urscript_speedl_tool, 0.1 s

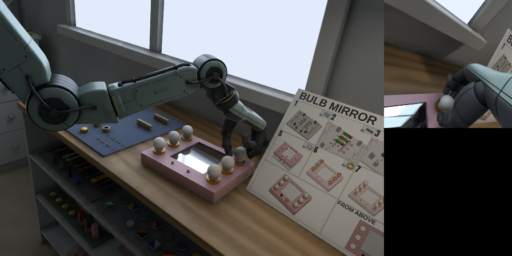R 172 421 768, 0 100 -1, 97 0 23, 40, tips 20 26 148, 30 86 150, 8 85 149, -13 48 80. Base. Camera 498, 4 43 90, 100 -9 0

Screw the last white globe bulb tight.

speedl(in_tool([-0.009, 0.002, 0.000, -0.03, 0.00, -1.25]), a=5)
rq_move(167)
set_thumb([0.000, 0.000, 0.000])
set_index([0.000, 0.000, 0.000])
set_middle([0.000, 0.000, 0.000])
set_ring([0.000, 0.000, 0.000])
set_base([0.000, 0.000, 0.00])
